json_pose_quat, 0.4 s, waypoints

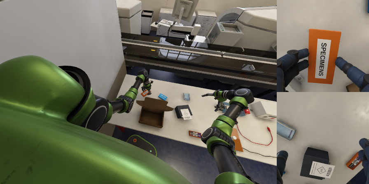R 695 -311 213, 0 -1 -100, -54 -84 1, 126, tips 0 -75 146, 12 74 147, -12 74 147. L 579 234 80, 0 -1 -100, -34 -94 1, 45, tips 0 30 144, 12 -32 146, -12 -32 146. Base. Camera 94 43 931, 45 27 -85, 52 -86 0
{"right": {"position": [0.695, -0.311, 0.213], "rotation": [0.003, 0.960, -0.280, 0.000], "gripper": 0.126, "thumb": [0.000, -0.075, 0.146], "index": [0.012, 0.074, 0.147], "middle": [-0.012, 0.074, 0.147]}, "left": {"position": [0.579, 0.234, 0.080], "rotation": [0.003, 0.985, -0.170, 0.000], "gripper": 0.045, "thumb": [0.000, 0.030, 0.144], "index": [0.012, -0.032, 0.146], "middle": [-0.012, -0.032, 0.146]}, "base": [0.000, 0.000, 0.000]}

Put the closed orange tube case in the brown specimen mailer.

{"right": {"position": [0.695, -0.317, 0.211], "rotation": [0.002, 0.960, -0.280, 0.000]}, "left": {"position": [0.579, 0.229, 0.081], "rotation": [0.001, 0.985, -0.171, 0.000], "gripper": 0.030, "thumb": [0.000, 0.004, 0.135], "index": [0.012, -0.010, 0.140], "middle": [-0.012, -0.010, 0.140]}, "base": [0.014, -0.087, 0.201]}
